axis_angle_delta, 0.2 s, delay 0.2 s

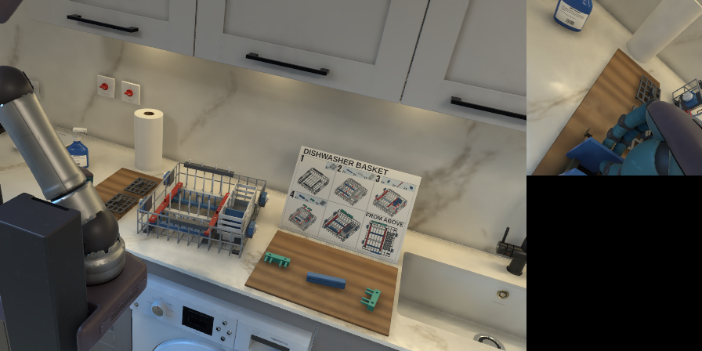R 382 324 82, 0 0 -100, 100 3 0, 9, tips 15 35 125, 23 59 125, 6 59 126, -10 40 66, -21 39 59. Base. Camera -634 -571 900, 85 23 -47, 33 -94 13

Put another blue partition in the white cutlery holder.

position: 0.0 0.0 -0.1; gripper: 0.0; thumb: 0.0 0.7 0.0; index: 0.0 -0.7 0.0; middle: 0.0 -0.8 0.0; little: 0.0 0.0 0.0
base: 0.0 0.0 0.0
